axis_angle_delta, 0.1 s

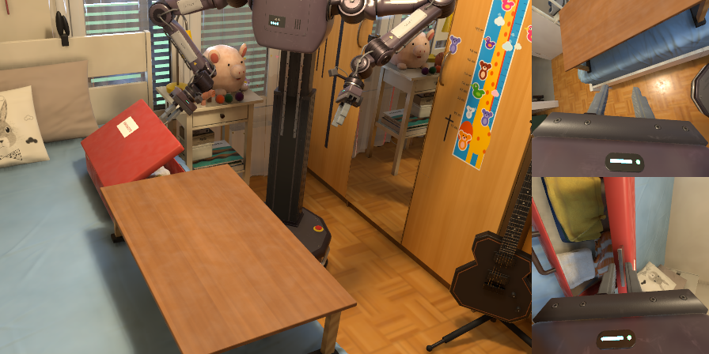R 268 -426 852, 55 -53 -65, 47 -45 76, 15. L 377 274 1018, 62 -17 -76, -75 -41 -52, 39. Base. Camera 2084 523 1751, -84 -24 -49, -31 95 6

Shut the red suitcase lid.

right position: -0.1 0.1 -0.5; rotation: -0.63 -0.78 0.00 1.0
left position: 0.0 0.0 0.0
base: 0.0 0.0 0.0
